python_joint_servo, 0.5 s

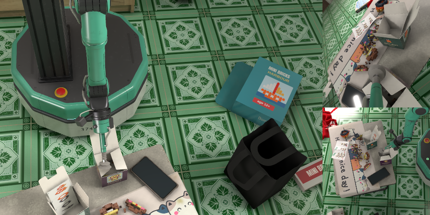R joints 92 74 21 80 -3 -39 -139, 52 -557 102, 1 -70 -72, -77 45 -45, 40. Torso joints 373. Camera 20 -1147 1372, 17 53 -83, 98 -16 9
arm.servo_j([1.603, 1.286, 0.374, 1.393, -0.055, -0.683, -2.427])
arm.gripper.move(0.040)
torso.move(0.373)

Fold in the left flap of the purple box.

arm.servo_j([1.587, 1.235, 0.401, 1.450, -0.037, -0.714, -2.428])
